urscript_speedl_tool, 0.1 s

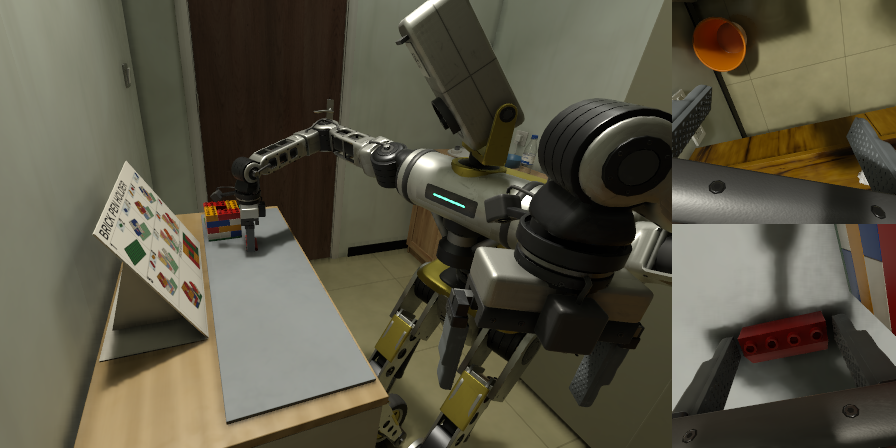R -215 504 905, 0 100 0, -26 0 97, 75. L 177 256 228, 0 100 0, 100 0 -10, 110. Base. Camera 1331, 3 43 90, 100 -6 0

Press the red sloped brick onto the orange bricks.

speedl(in_tool([0.000, 0.000, 0.004, 0.00, 0.00, 0.00]), a=5) # right
rq_move(173) # right
speedl(in_tool([0.000, 0.000, 0.000, 0.00, 0.00, 0.00]), a=5) # left
rq_move(0) # left
set_base([0.000, 0.000, 0.00])
